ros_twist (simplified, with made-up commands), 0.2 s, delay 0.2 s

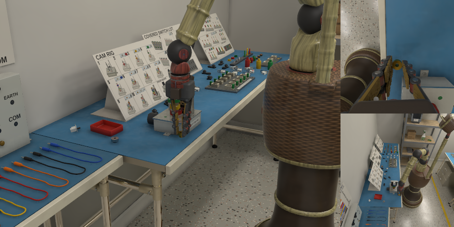R 415 373 56, 0 -1 -100, 100 -1 0, 22. Base. Camera -111 1580 615, 40 -85 -35, -91 -42 -2

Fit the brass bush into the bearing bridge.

twist: {linear: {x: 0.027, y: -0.043, z: 0.224}, angular: {x: 0.00, y: 0.00, z: 0.00}}
gripper: {position: 0.014}
cmd_vel: {linear: {x: 0.000, y: 0.000}, angular: {z: 0.00}}
